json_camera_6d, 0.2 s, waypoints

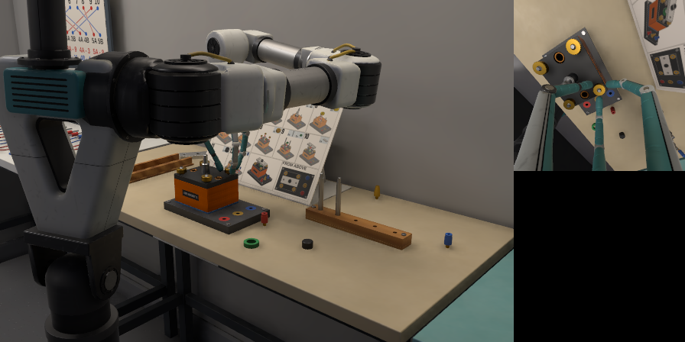R -67 -9 1392, 1 95 31, 98 5 -20, 31, tips 0 -22 200, 19 10 199, -19 11 199. Base. Camera 532, -1 -95 -31
{"arm": {"position": [-0.067, -0.009, 1.392], "rotation": [0.204, -0.303, 0.931, 0.979, 0.049, -0.198], "gripper": 0.031, "thumb": [0.000, -0.022, 0.200], "index": [0.019, 0.010, 0.199], "middle": [-0.019, 0.011, 0.199]}, "base": [0.000, 0.000, 0.000]}

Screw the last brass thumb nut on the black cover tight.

{"arm": {"position": [-0.067, -0.008, 1.393], "rotation": [-0.426, -0.275, 0.862, 0.904, -0.143, 0.402], "gripper": 0.030, "thumb": [0.000, -0.022, 0.200], "index": [0.019, 0.011, 0.199], "middle": [-0.017, 0.012, 0.199]}, "base": [0.000, 0.000, 0.000]}
